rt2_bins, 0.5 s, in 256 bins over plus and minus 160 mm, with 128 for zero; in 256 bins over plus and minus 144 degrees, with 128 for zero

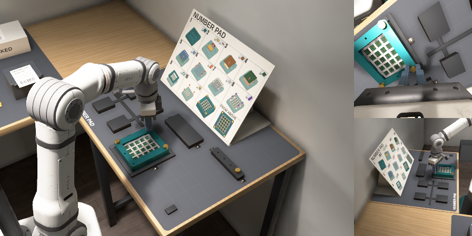R 407 285 48, 0 0 -100, 26 97 0, 14. Camera 134 -634 985, 27 67 -69, 93 -38 0

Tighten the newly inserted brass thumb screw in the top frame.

0 128 128 128 127 128 74 238
